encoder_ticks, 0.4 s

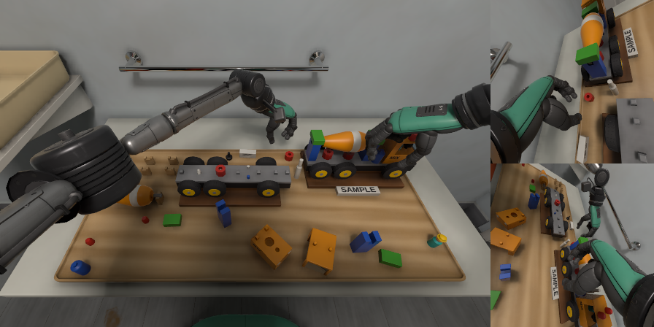R joints 110 87 -107 113 110 -56 -39, 442 -301 943, 0 -2 -100, 54 84 -2, 41, tips 15 19 124, 24 75 125, 6 74 125, -10 40 66, -21 39 59. L joints 75 3 -71 50 73 -54 -20, 611 -100 842, -1 1 -100, -50 87 1, 33, tips 15 -23 124, 24 -71 125, 6 -71 125, -10 -40 66, -22 -39 60. Torso joints 244. Base. Head 0 43. Camera 136 1 1291, 64 0 -77, 0 -100 0
3305,3036,825,3334,3302,1416,1609,41,15,19,124,24,75,125,6,74,125,-10,40,66,-21,39,59,2899,2077,1243,2620,2883,1434,1821,33,15,-23,124,24,-71,125,6,-71,125,-10,-40,66,-22,-39,60,244,0,0,2048,2048,2537

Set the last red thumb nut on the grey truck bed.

3305,3035,825,3334,3302,1416,1610,40,15,20,124,24,75,125,6,74,126,-10,40,65,-21,39,59,2899,2078,1243,2621,2883,1433,1821,33,15,-22,124,24,-71,125,6,-71,125,-10,-40,66,-21,-39,60,244,0,-23,2048,2049,2538
